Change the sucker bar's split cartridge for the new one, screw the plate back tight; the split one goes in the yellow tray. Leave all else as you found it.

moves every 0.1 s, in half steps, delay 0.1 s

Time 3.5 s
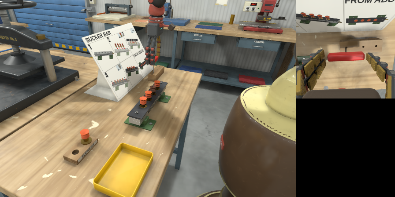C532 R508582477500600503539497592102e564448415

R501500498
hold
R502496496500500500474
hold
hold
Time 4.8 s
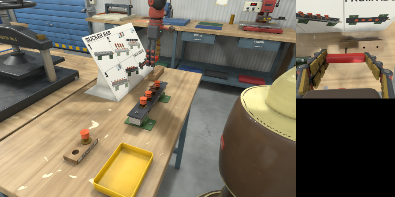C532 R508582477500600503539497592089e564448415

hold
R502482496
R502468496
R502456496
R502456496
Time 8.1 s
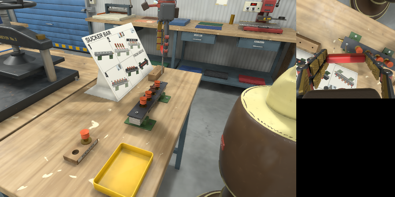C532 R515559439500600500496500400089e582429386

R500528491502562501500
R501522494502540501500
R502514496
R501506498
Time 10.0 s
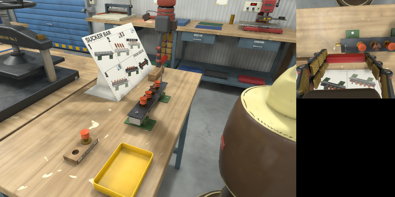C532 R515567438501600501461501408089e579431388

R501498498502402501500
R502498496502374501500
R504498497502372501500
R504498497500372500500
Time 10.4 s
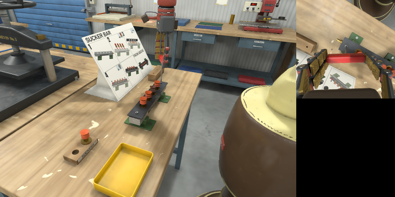C532 R515567438499600502536502407089e580431388

R504498497501372498500
R504498497503372499500
R504498497503372499500
R504498500500372500500
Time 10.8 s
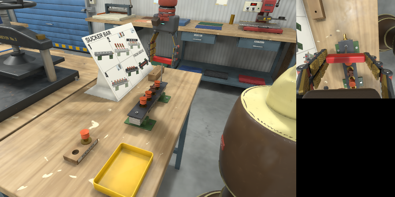C532 R515567437498600501596502470089e580431388

R504498500501372498500
R503498499501372498500
R503498499503374499500
R503498499503374499500
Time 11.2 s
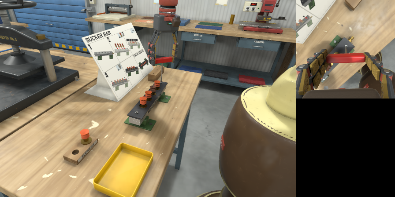C532 R516567437498600499583502556089e580431388

R504498502500372500500
R502498501501372498500
R502498501501372498500
R502498501503372499500
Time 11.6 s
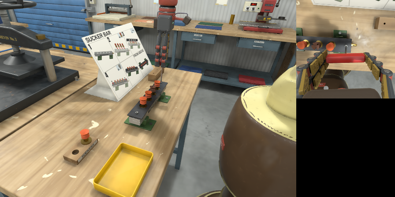C532 R516567438500600498508502600089e579432389

R502498501502372501500
R502498501502372501500
R500498500503372499500e488498505
R500498500503372499500
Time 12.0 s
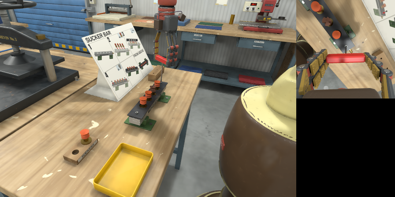C532 R516567438501600498427502568089e579432389

R500498500503372499500
R501498498502372501500
R501498498502384501500
R501488498502440501500
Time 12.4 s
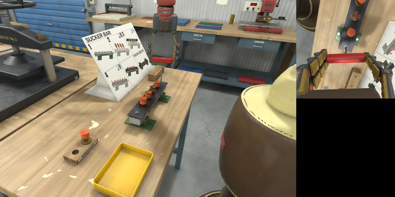C532 R515567438501600500401501487089e578431389

R501480498500508500500
R503480499500570500500
R504488497500606500500
R504496497500624500500
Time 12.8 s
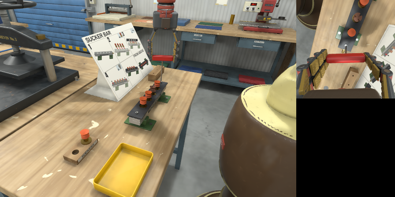C532 R516565438501600499402502521089e579430388

R504496497499626502500
R504498497499626502500
R504496497499626502500
R503496499498628499500
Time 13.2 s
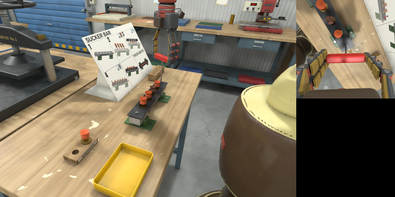C532 R516565438500600499454501589089e580430388

R501496498498628499500
R501498498500628500500
R502496496500626500500
R502496496499626502500
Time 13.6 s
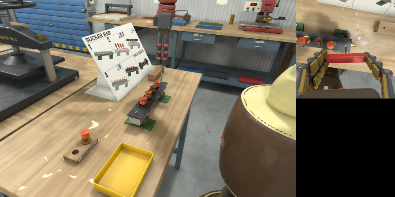C532 R516565438499600499541501591089e581430388

R502496496499628502500
R501498498499628502500
R501496498497626501500
R501496498497626501500
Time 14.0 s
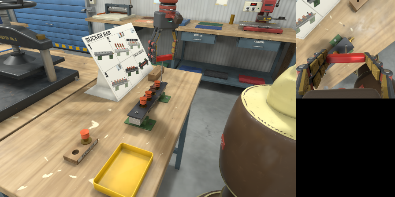C532 R515565437498600500597502525089e581430387

R501496498500628500500
R501498498500628500500
R499498497500628500500
R498498499499628502500
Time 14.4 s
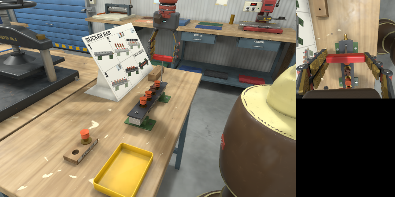C532 R515565437499600501580501440089e581430387

R500498500499628502500
R503498499499626502500
R503498499500618500500
R503498499500578500500
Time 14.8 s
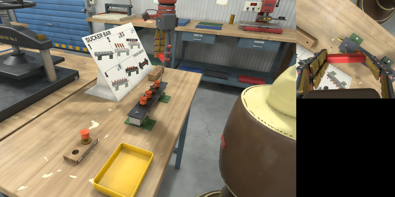C532 R515565438500600501505501400089e580430387

R501498498500532500500
hold
R503496499500500500500
R503496499
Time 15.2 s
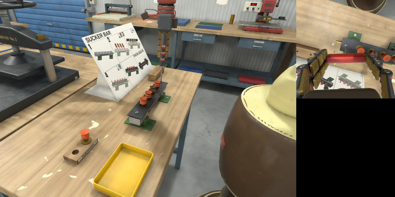C532 R515565438500600501491501400089e580430387

R503496499500520500500
R503498499500552500500
R503500499500558500500
R501500498500534500500
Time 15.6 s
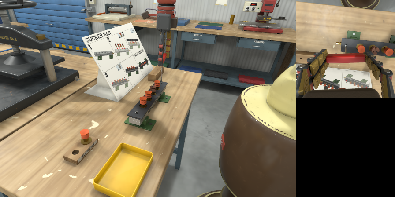C532 R515566438501600501464501407089e580431388

R501502498
R501506498
R503506499
hold
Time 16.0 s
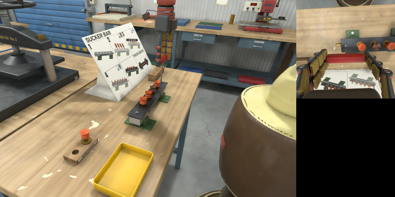C532 R515567438501600501461502408089e579431388

hold
R502498496502450501500
R502498496502400501500
R502498496500374500500
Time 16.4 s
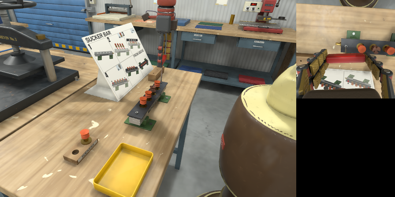C532 R515567438500600502493502400089e579431388

R501498498500374500500
R504498497500372500500
R504498497502372501500
R504498497502372501500
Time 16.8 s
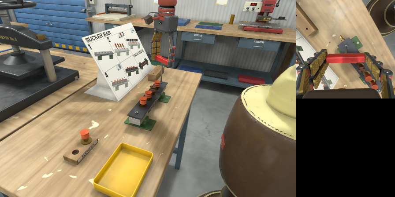C532 R515567437498600501573502432089e580431388

R504498497503372499500
R503498499501372498500
R503498499501372498500
R503498499501372498500
